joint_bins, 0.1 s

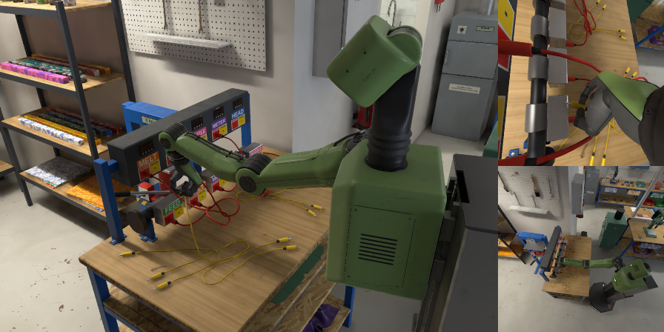R joints 60 15 46 -110 127, 661 -333 151, 40 29 -87, -66 -58 -49, 1, tips 18 35 106, 21 56 108, 7 46 62, -10 44 55. Torso joints 793. Base. Camera 51 640 855, 31 -83 -47, -94 -33 -3

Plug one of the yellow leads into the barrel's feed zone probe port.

126 127 126 128 127 1 128 128 128 128 128 128 128 128 128 128 128 128 128 128 128 128
